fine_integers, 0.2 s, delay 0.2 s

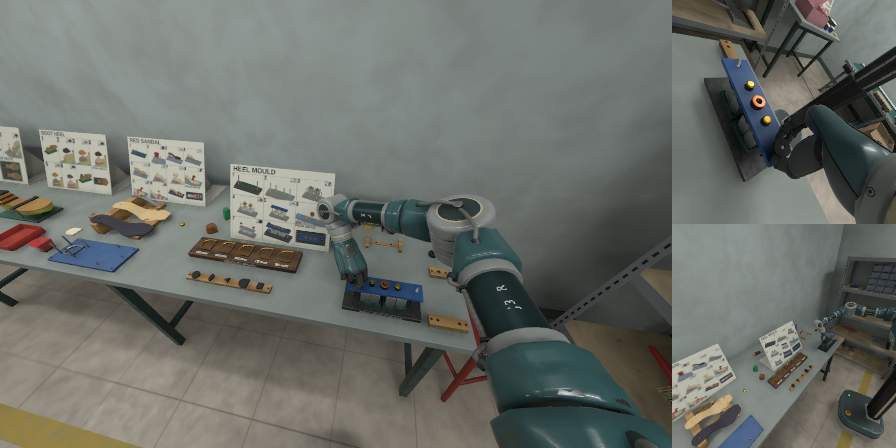R 531 -91 104, 1 -1 -100, -93 -37 0, 23, tips 15 27 124, 24 64 126, 6 66 125, -10 42 56, -22 42 51. Base. Camera 139 -8 667, 75 -5 -66, -7 -100 0
53140,-9125,10375,25923,-17613,230,2293,1510,2707,12438,2392,6421,12567,649,6578,12527,-1017,4215,5619,-2179,4176,5133,0,0,0

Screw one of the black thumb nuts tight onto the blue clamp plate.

53226,-9212,10308,15603,-27242,215,795,1710,4450,11949,2290,5515,12272,561,5669,12207,-1005,4367,5546,-2116,4098,5204,15,1,0
